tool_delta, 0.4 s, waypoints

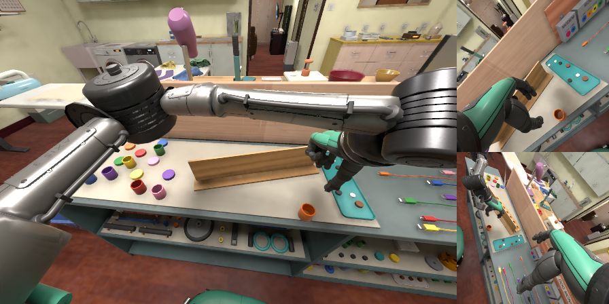R 525 -28 115, 0 100 1, -55 0 84, 96, tips 15 -12 123, 24 105 124, 6 106 125, -10 40 66, -22 39 60. L 205 268 209, -1 100 1, -26 1 -97, 47, tips 15 -16 124, 24 -78 125, 6 -78 125, -10 -40 66, -21 -39 60. Base. Head 12 34. Camera 463, -2 68 73, 100 3 0

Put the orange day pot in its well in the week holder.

R501500500t500500500i500500500m499500500r500500500l501500500 L514513510500500494501t500500500i500500500m500500500r500500500l500500500 B500500500
